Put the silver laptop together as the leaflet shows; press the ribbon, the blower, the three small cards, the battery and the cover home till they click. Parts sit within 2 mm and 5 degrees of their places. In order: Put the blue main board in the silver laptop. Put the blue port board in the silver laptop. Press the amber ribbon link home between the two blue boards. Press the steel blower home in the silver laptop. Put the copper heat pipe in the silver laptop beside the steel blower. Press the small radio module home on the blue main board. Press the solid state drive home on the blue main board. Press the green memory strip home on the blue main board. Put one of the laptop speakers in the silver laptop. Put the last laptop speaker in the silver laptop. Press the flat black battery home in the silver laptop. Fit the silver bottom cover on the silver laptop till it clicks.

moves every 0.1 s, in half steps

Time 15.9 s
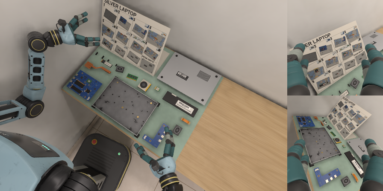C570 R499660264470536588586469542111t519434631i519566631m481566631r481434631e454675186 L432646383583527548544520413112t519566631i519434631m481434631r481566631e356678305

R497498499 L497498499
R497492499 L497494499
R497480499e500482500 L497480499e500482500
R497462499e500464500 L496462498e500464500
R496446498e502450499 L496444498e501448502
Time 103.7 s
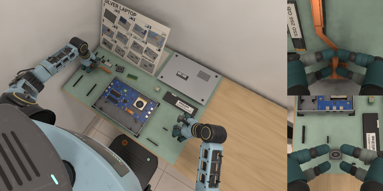C570 R529699284458586528556500583016t519484609i519516609m481516609r481484609e535663194 L408726381500600500444500417000t519508609i519492609m481489607r481508609e372648317

L499496498i500503497
L499488498t500497498i500505496m500502499r500497498
L499478498i500506496m500502499r500497498
L501466497i500507495m500503498
L501456497t500496497r500496497
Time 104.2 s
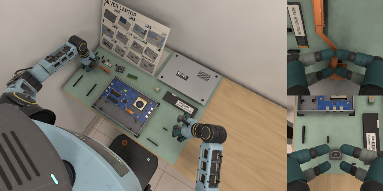C570 R529699284458586528556500583016t519484609i519516609m481516609r481484609e535663194 L408723381500600500444500417000t519508609i519492609m481490606r481507608e371647317

L501454497
L499462498i500509493m500503498r500495496
L499474498
Lt500495497i500510492m500503499
Lt500495496i500511491m500503498r500495497
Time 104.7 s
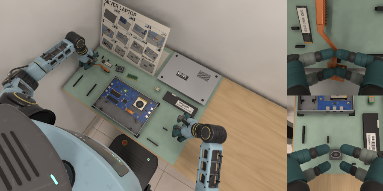C570 R529699284458587528556500583016t519484609i519516609m481516609r481484609e535663194 L408717381500600500444500417000t519508608i519491609m481493605r481506607e368645317

hold
Lt500494496i500512490m500504498r500494496
Li500513489
L506498494t500493495i500513488m500504497r500494495
L515498486502498499500m500505497r500491493
L534498471503498498500i500514487m500505496r500491492
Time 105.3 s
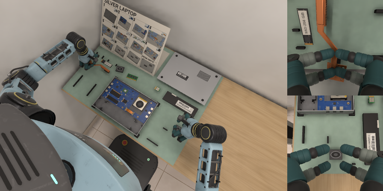C570 R528699284458587528556500583016t519484609i519516609m481516609r481484609e535663194 L409716381500600500444500417000t519507608i519491609m481494605r481505607e368645317

L557498451504498495500
L576498437506498494500t500492494i500515485m500506495r500490491
L588498426506498494500
L593498423506498494500
L597500421506498494500t500491493i500516484m500507495r500489490
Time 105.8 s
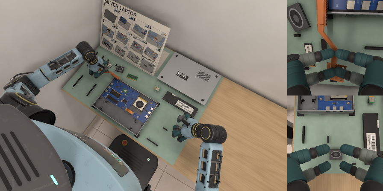C570 R529699284458587528556500583016t519484609i519516609m481516609r481484609e535663194 L426716366504600505446506416000t519507608i519491609m481494604r481505607e368648313

L598498423506496491500
L598500423506496491500i500517482m500508494r500488489
L595498422507496493500
L595498422506498494500t500490492i500518481m500508493r500487488
L597500421507498493500
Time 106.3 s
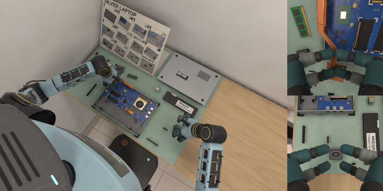C570 R529699284458587528556500583016t519484609i519516609m481516609r481484609e535663194 L447716350508599510448513415000t519507608i519491609m481495604r481505607e375656309

L597504421506498491500
L591514427506498491500
L579526435506498494500
L560534449504498495500
L538534466
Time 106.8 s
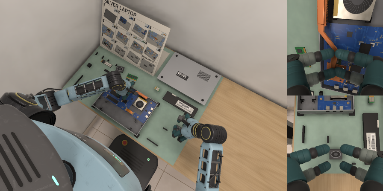C570 R529699283458586528556500583016t519484609i519516609m481516609r481484609e535663194 L465721336512598514450518415000t519507608i519491609m481495604r481505607e385664304

L518526484
L505514492
hold
L499500498
Lt500490493i500518480
hold
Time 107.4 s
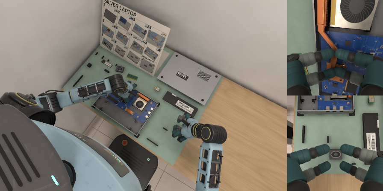C570 R529699283458586528556500583016t519484609i519516609m481516609r481484609e535663194 L466724335513598514451519415000t519507608i519491609m481495604r481505607e387665302

hold
hold
L497500499
L496500500
hold
hold
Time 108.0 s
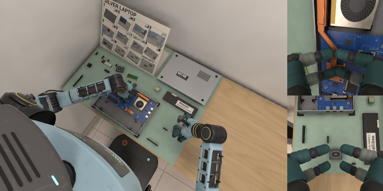C570 R529699283458586528556500583016t519484609i519516609m481516609r481484609e535663194 L466724335513598514451519415000t519507608i519491609m481495604r481505607e387665302

hold
L501498497497498499500
L501500497496494500500t500491493i500519479
hold
L499504498497496499500
L499504498
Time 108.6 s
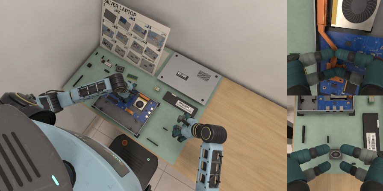C570 R529699283458586528556500583016t519484609i519516609m481516609r481484609e535663194 L466725335512598512453517413000t519507608i519491609m481495604r481505607e388665302

L499506498
L499506498
L499506498
L499504498
hold
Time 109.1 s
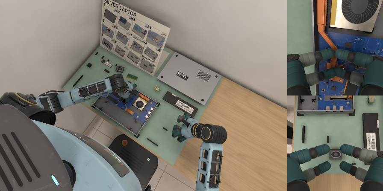C570 R529699283458586528556500583016t519484609i519516609m481516609r481484609e535663194 L466726335512598512453517413000t519507608i519491609m481495604r481505607e388665302

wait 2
Lt500495497i500511490m500504497r500493494
Lt500500499i500500499m500500501r500500501
Lt500502500i500498500m500498500r500502500
Lt500504500i500496500m500497500r500504500
Lm500499499
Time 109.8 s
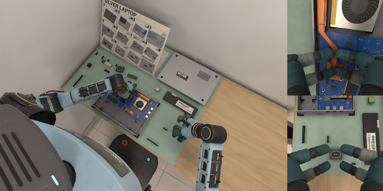C570 R529699283458586528556500583016t519484609i519516609m481516609r481484609e535663194 L466726335512598512453517413005t519510608i519489609m481492604r481507607e388665302

Lt500503500r500504500
hold
Lr500503501
Lr500503501
L499496498
L499484498r500503502
L497468499r500503502
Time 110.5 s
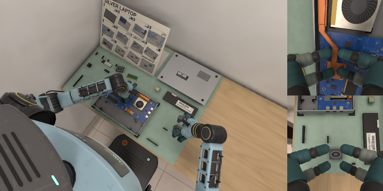C570 R529699283458586528556500583016t519484609i519516609m481516609r481484609e535663194 L466724335512598512453517413009t519512608i519487610m481492604r481511607e388665302

L497458499m500499502r500501502
L499456498m500497503
L500466500t500500501m500497504r500500501
L500480500m500497504
hold
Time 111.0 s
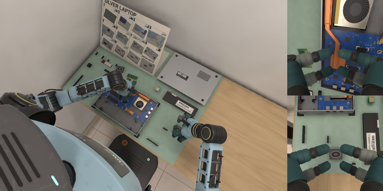C570 R529699283458586528556500583016t519484609i519516609m481516609r481484609e535663194 L466717335513598512453517413009t519512609i519487610m481489608r481512608e387665303

Lm500498501
L499498498r500501501
Lm500499500
hold
L499496498t500506500i500495500m500494500r500506500
L502482499499498498500t500509500i500491500m500491501r500509500
L508468502500492496500
L525468505499476491500m500495500
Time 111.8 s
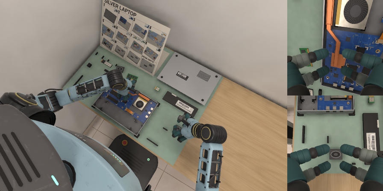C570 R529699283458586528556500583016t519484609i519516609m481516609r481484609e535663194 L467715335513598512455517412023t519520609i519481610m481481609r481519609e387665303

L543480511499458484500t500502500e533514493
L560492516498442478500
L571498518497432473500
L580498520499426472500
L581498519499424469500
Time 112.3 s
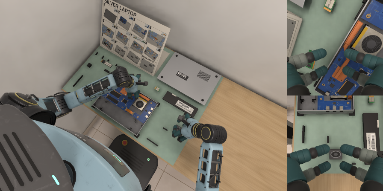C570 R529699284458586528556500583016t519484609i519516609m481516609r481484609e535663194 L480713339522596517497519402027t519522609i519478610m481479609r481522609e398669299

L581498519499424469500
L581498519499424469500
L580498520499422469500
L581500519499422469500
L578510518500426471500
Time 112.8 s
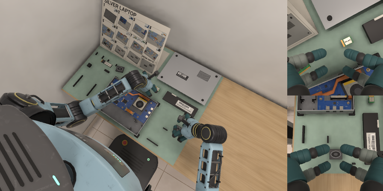C570 R529699283458586528556500583016t519484609i519516609m481516609r481484609e535663194 L498713344528591530554511417027t519522609i519478610m481479609r481522609e415671291

L575520516502430473500
L558518513500444478500e560486485
L541510509501460483500e536488501
L520502506e515492509
L508498502501492494500
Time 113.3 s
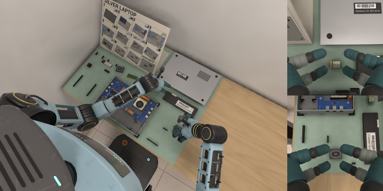C570 R529699283458586528556500583016t519484609i519516609m481516609r481484609e535663194 L510715347527587541582501443027t519522609i519478610m481479609r481522609e427668288

hold
hold
hold
L496502498507500496500
L495504496516500492500
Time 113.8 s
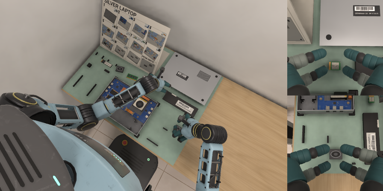C570 R529699283458586528556500583016t519484609i519516609m481516609r481484609e535663194 L510715347529586543583500444027t519522609i519478610m481479609r481522609e427668288

L492506495531500485500
L493506493541502478500
L492512491543504477500
L495516492536504479500
L496528493525502487500
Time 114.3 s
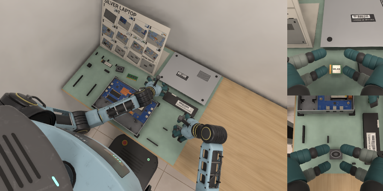C570 R529699283458586528556500583016t519484609i519516609m481516609r481484609e535663194 L510717346539569561583503444027t519522609i519478610m481479609r481522609e418671282

L498534494
L498532497
L499524498
L497516499502500499500
L497510499
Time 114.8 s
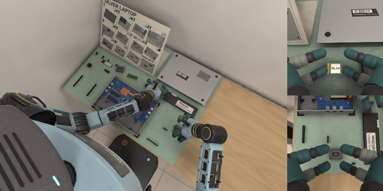C570 R529699283458586528556500583016t519484609i519516609m481516609r481484609e535663194 L510723346541564565582504444027t519522609i519478610m481479609r481522609e418671280

L497506499
hold
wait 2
Lt500495500i500506500r500495500
hold
Lt500495500r500500499
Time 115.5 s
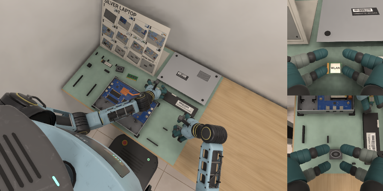C570 R529699283458586528556500583016t519484609i519516609m481516609r481484609e535663194 L510724346541563565582504444020t519518609i519482610m481478609r481520610e419671280

Lt500495500i500506500r500501500
Lt500495500i500505500
Lt500495500i500505500
Lt500495500i500506500
Lt500495500i500505500
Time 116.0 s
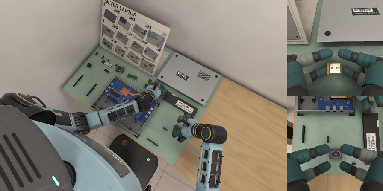C570 R529699283458586528556500583016t519484609i519516609m481516609r481484609e535663194 L510724346541563565582504444006t519511609i519489610m481478609r481521610e418671280

Lt500495500i500505500
Lt500495500i500505500
Lt500499499i500502498m500503499r500496498
Lt500499497i500503496m500506497r500494496
Li500503496
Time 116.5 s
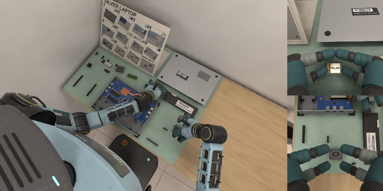C570 R529699283458586528556500583016t519484609i519516609m481516609r481484609e535663194 L510724346541563565582504444000t519507608i519494608m481480608r481519608e418671280

Lt500497498i500505497m500506497r500493497
Li500504498m500506498r500494498
hold
Lt500498499i500503498m500504498r500496498
Lm500504499r500496499
hold
hold
hold
Lr500496498
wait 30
L497500499
L497498499e495500508
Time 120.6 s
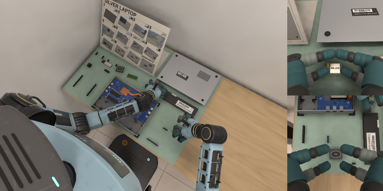C570 R529699283458586528556500583016t519484609i519516609m481516609r481484609e535663194 L510724345541564565582504444000t519506608i519494608m481481608r481518608e419671280

L497490499
L497480499
L497466499i500504498m500504498r500496498
L497456499
L498454501i500504497
